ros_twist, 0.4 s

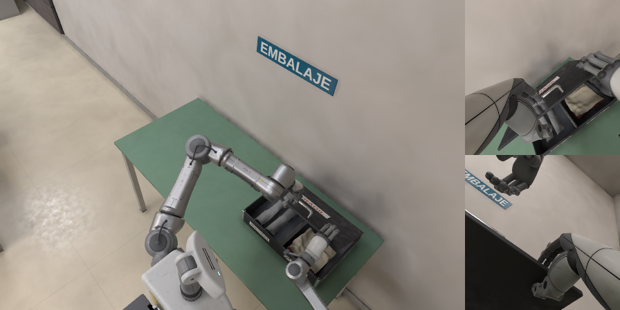R 678 -143 305, 94 -2 -34, 34 -1 94, 43, tips 14 20 135, 25 79 136, 6 79 136, -11 80 132. L 610 35 398, -21 3 -98, -97 9 21, 30, tips 15 -28 134, 25 -74 135, 7 -74 135, -11 -74 131. Base. Camera -144 -363 1603, 47 47 -75, 72 -69 2

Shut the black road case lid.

right_twist: {linear: {x: -0.031, y: 0.000, z: -0.037}, angular: {x: -0.01, y: -0.08, z: 0.00}}
right_gripper: {position: 0.027}
right_thumb: {thumb_x: 0.000, thumb_y: 0.003, thumb_z: 0.000}
right_index: {index_x: 0.000, index_y: 0.000, index_z: 0.000}
right_middle: {middle_x: 0.000, middle_y: 0.000, middle_z: 0.000}
right_ring: {ring_x: 0.000, ring_y: 0.000, ring_z: 0.000}
left_twist: {linear: {x: 0.105, y: -0.031, z: -0.036}, angular: {x: 0.00, y: 0.05, z: 0.10}}
left_gripper: {position: 0.030}
left_thumb: {thumb_x: 0.000, thumb_y: 0.000, thumb_z: 0.000}
left_index: {index_x: 0.000, index_y: 0.000, index_z: 0.000}
left_middle: {middle_x: 0.000, middle_y: 0.000, middle_z: 0.000}
left_ring: {ring_x: 0.000, ring_y: 0.000, ring_z: 0.000}
cmd_vel: {linear: {x: 0.000, y: 0.000}, angular: {z: 0.000}}
